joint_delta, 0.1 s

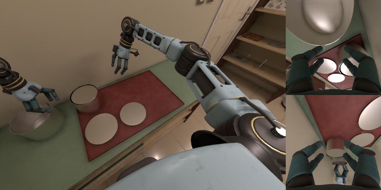R joints 89 27 -77 55 -75 85 31, 616 -117 209, 3 46 -89, -100 4 -1, 51, tips 19 -34 131, 19 34 131, -19 34 131, -19 -34 131. L joints 97 42 -98 71 -76 88 1, 563 254 155, -6 -13 -99, 89 -46 1, 51, tips 19 34 131, 19 -34 131, -19 -34 131, -19 34 131. Torso joints 671. Base. Camera 123 -33 564, 56 -28 -78, -45 -89 0

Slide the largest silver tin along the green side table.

R500500500501500500501501t500500500i500499500m500500500r500500500 L518534495534478515461501t500500500i500500500m500500500r500500500 B500500500
